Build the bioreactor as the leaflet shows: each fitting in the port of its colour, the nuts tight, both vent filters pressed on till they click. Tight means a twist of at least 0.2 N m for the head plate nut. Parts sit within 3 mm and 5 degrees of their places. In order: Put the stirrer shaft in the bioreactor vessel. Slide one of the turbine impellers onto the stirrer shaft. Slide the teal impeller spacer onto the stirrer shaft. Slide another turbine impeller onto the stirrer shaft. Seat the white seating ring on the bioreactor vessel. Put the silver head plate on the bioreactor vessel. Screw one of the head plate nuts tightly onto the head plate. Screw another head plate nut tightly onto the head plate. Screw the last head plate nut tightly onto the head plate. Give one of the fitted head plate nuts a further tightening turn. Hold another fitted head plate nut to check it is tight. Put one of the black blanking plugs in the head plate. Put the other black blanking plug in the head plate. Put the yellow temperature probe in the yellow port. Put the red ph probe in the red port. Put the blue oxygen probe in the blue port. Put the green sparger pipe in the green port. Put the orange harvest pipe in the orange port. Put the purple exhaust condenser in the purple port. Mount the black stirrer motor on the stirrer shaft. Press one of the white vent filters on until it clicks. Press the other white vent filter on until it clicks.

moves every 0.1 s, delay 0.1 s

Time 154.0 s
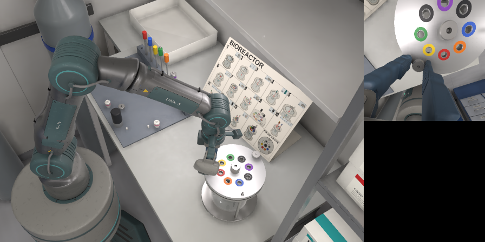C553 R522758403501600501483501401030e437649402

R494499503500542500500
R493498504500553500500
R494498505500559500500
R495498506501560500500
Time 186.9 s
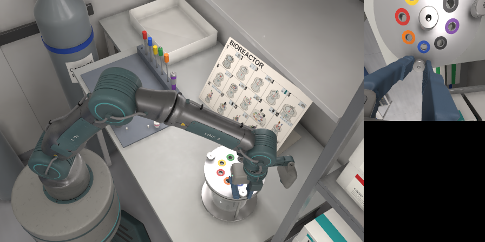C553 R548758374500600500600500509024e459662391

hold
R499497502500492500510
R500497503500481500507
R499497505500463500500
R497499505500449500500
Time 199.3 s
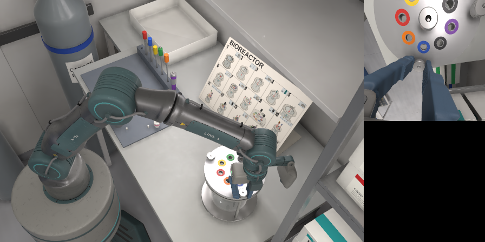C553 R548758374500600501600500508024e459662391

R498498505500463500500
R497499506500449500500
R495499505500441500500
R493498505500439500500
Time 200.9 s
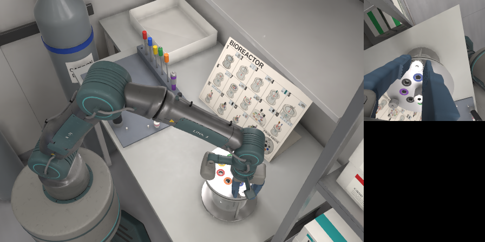C553 R541758374501600500400501505031e453658391

R502499493499440500500
R503499494499441500500
R503498496500449500500
R503498498500460500500
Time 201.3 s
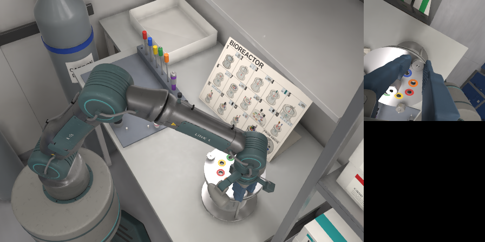C553 R542758371500600500430500428031e455659390

R501498499500477499500
hold
hold
hold
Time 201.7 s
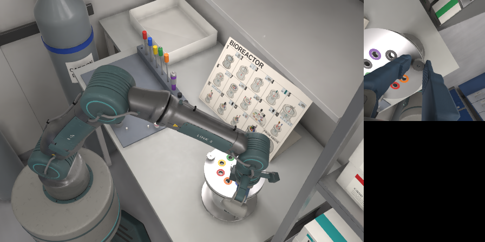C553 R543758371501600500462501408031e455660390

R498499500500513500483
R497499502500526500500
R496498503500542500500
R495498504500553500500
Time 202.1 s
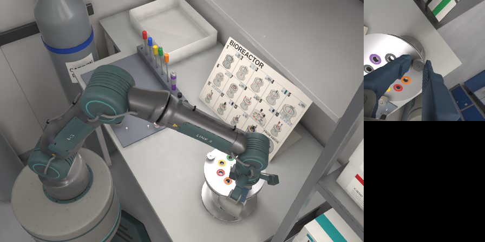C553 R543758371501600500446501416030e455660390

R495498505500559500500
R496498505500561500500
R497498506500561499500
R498498505500558499500
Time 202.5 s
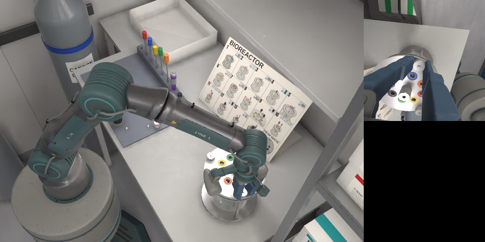C553 R542758373500600500403500478024e454659391

R498498504501545499500
R498498502501531500500
R498498501501522500500
R498497501500520500500
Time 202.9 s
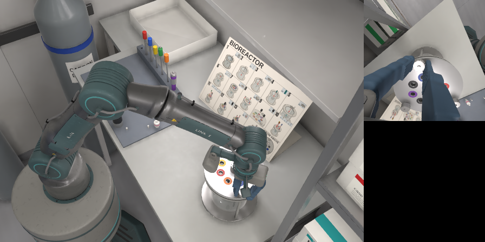C553 R542758375500600500409500540024e454659392

R498497501500521500500
R498498499500494500500
hold
hold
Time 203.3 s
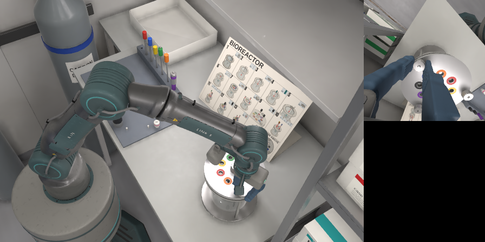C553 R542758375500600500417500556024e455659392

hold
hold
R498498500500505500500
R499498501500511500500
R499498501500515500500
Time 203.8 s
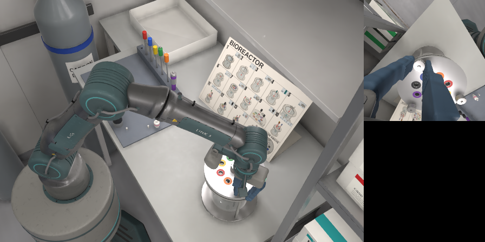C553 R542758375500600500413500549024e455659392

R499498501500515499500
R499498501500515499500
R499498501500514500500
R499498501500509500500
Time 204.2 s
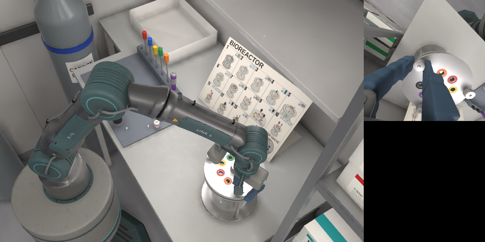C553 R543758376500600500424500565024e455659392

hold
hold
R499498500500508499500
R499498501500514499500
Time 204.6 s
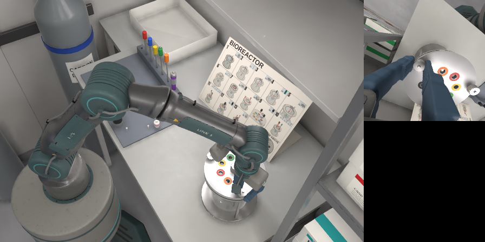C553 R543758376500600500429500571024e455659392

R500498501499517500500
R499498501500516500500
R499498501500511499500
R499498500500505499500
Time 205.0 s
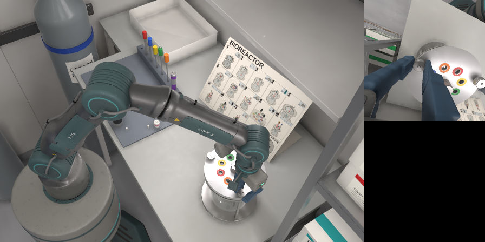C553 R543758376499600500444500583024e456660392

hold
hold
R499498501500508500500
R499498501500514500500
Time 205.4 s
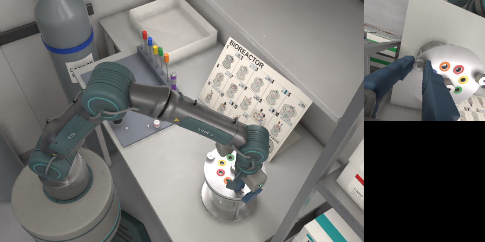C553 R543758376500600500447500585024e455660392

R499498501500512499500
hold
hold
R498498500500500500500
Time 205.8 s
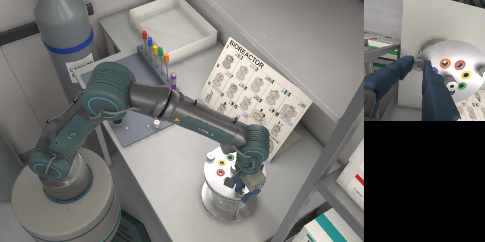C553 R544758376500600500458500591025e455660392

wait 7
R498499500500500500510
R498499500500500500508
hold
hold
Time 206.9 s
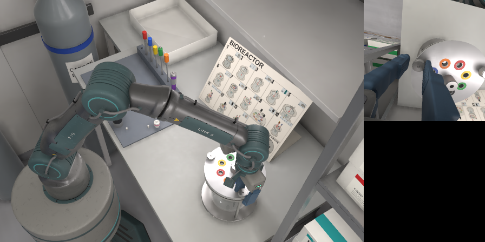C553 R543758377500600500458500591033e456660392

R499498499
R499492500
R498482501499501500500
R500474503499490500500
R502472507500472500500
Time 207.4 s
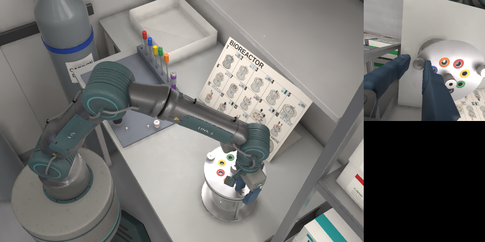C553 R544755377500600500459500591033e455659392

R505475512500456500500
R507480517500448500500
R508485521500445500500
R509490523500444501500
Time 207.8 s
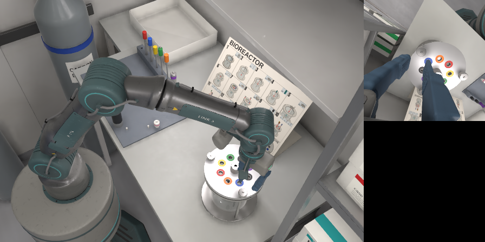C553 R546746381501600499419501558033e454658394

R511494524500444501500
R512497524500444500500
R512499524501444500500
R511501524501444500500
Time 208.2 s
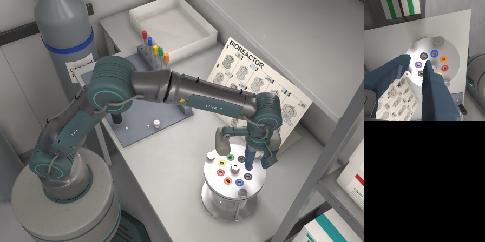C553 R551743391500600499401500483033e457660398

R512505523500444500500
R512508522500444499500
R509516517501449499500
R506524512501456499500
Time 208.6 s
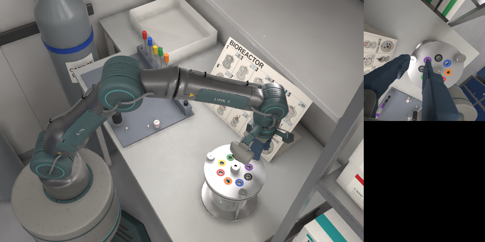C553 R556745400500600500442500418033e462664401

R502528506500470500500
R500525503500486500500
R498516500
R498507499
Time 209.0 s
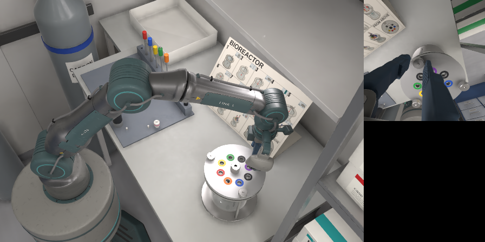C553 R559756404500600500484500401033e466667403

hold
hold
R497498502500512499481
R496498503500526499500
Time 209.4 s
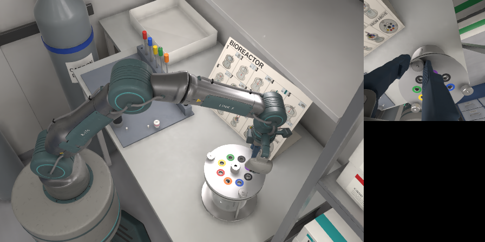C553 R558758404500600501483501401033e466667403

R494498504500542499500
R494498504500553500500
R494498505500559500500
R495498506501560500500
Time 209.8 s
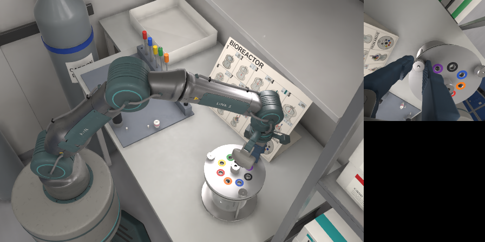C553 R557758405501600500436501423025e465666403

R496498506501559500500
R497498506501559500500
R499498506501560499500
R500498506501560499500
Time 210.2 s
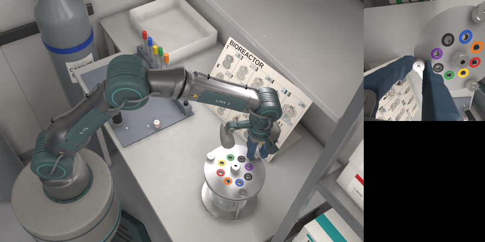C553 R556758407500600499400500495025e464666405

R501498506501560499500
R502498505500559499500
R503498504500559499500
R504498503500560499500
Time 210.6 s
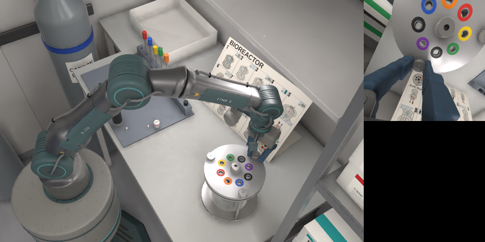C553 R557758410500600499430500571025e465667405

R504498502500560499500
R505498501500560499500
R505498500500559499500
R504498498499560499500
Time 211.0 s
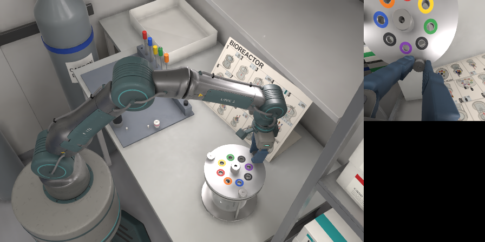C553 R559758410499600500506500600024e467669406

R504498497499560499500
R503498496499558499500
R498498500500493500500
hold
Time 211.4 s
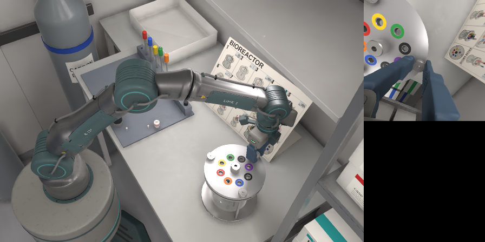C553 R561758410500600501577500564025e469670405

hold
hold
hold
R499499499500505500500
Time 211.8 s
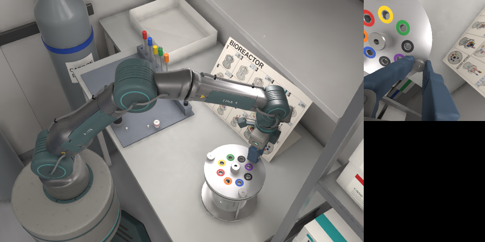C553 R561758410499600501558499581024e469670405

R499499499500511500500
R500499499499515500500
R500499498499516500500
R500499498499516500500
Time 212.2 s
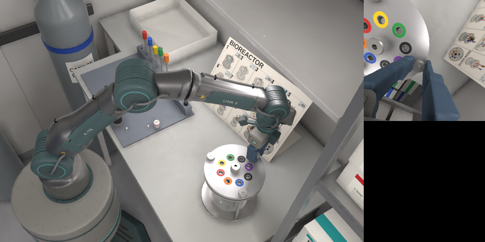C553 R561758410499600501569500573025e469670405

R499499498500515500500
R498499498500510500500
hold
R498499499
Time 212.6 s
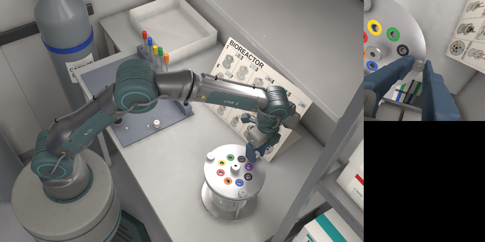C553 R561758410500600501579500561025e469670405

hold
hold
R498499499499501500510
R498499499499501500508
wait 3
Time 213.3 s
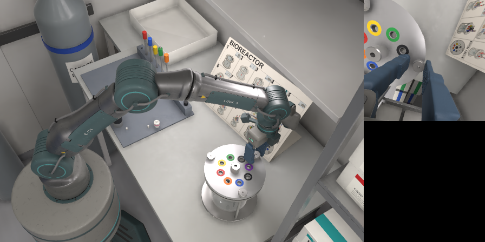C553 R562758410500600501580500561034e469670405

hold
R498493499
R498484499
R496474495500494500500
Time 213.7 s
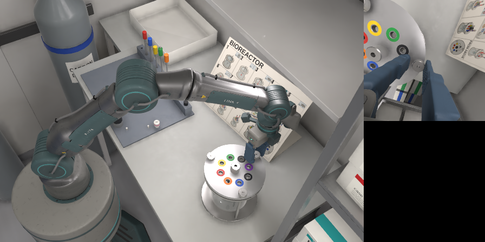C553 R562757410499600501580500560033e469670405

R492469488500483500500
R486471476500469500500
R480477465500457500500
R475484458500449500500
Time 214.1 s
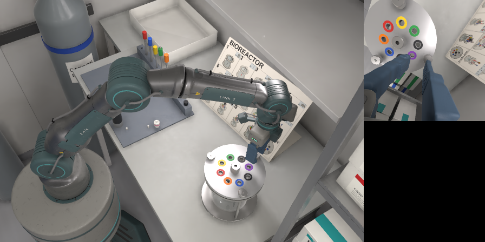C553 R558746403500600500559500581033e465666403

R473489455500447500500
R473498456500447500500
R475509458499448500500
R479519466499455500500
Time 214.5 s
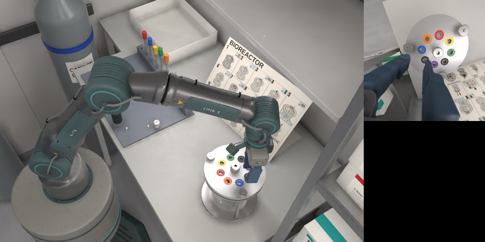C553 R548744385501600501489499599033e456660396

R485526477500468500500
R491527488500482500500
R495524495
R498516499
